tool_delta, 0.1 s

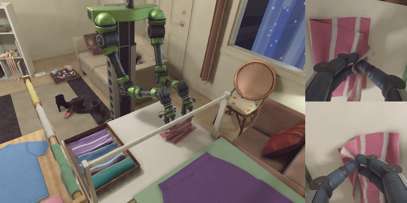R 160 900 936, 10 99 -14, -53 17 83, 0, tips 0 -7 147, 12 8 147, -12 10 147. L 288 900 1031, 10 99 -14, 60 -17 -78, 0, tips 0 10 146, 12 -4 148, -12 -5 148. Base. Camera 1004, 3 59 80, 100 -5 0

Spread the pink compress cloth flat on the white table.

R500503496501500500500t500511495i500491497m500492497 L500496497500500500500t500489495i500510496m500510496 B466495500
